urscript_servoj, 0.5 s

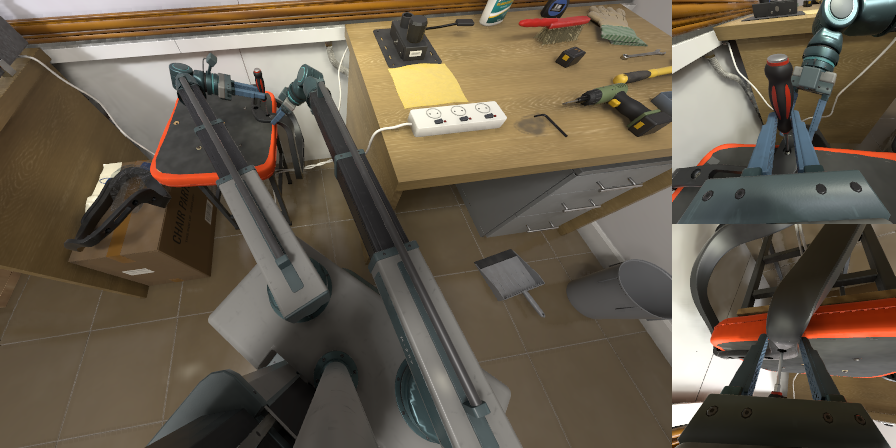R joints -54 233 238 36 -66 -65, 508 692 592, -21 64 -74, -94 -35 -4, 47. L joints 69 174 174 68 -107 83, 493 728 682, 72 -59 -36, -63 -77 0, 20. Torso joints 281. Camera 11 40 1211, 36 27 -89, 59 -81 0
servoj([-0.9510, 0.233, 0.238, 0.6273, -1.1582, -1.1269]) # right
rq_move(106) # right
servoj([1.2001, 0.174, 0.174, 1.1846, -1.8648, 1.4526]) # left
rq_move(191) # left
set_torso([0.281])

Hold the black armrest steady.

servoj([-0.9515, 0.232, 0.237, 0.6231, -1.1490, -1.1089]) # right
rq_move(134) # right
servoj([1.1872, 0.188, 0.188, 1.1642, -1.9753, 1.4017]) # left
rq_move(255) # left
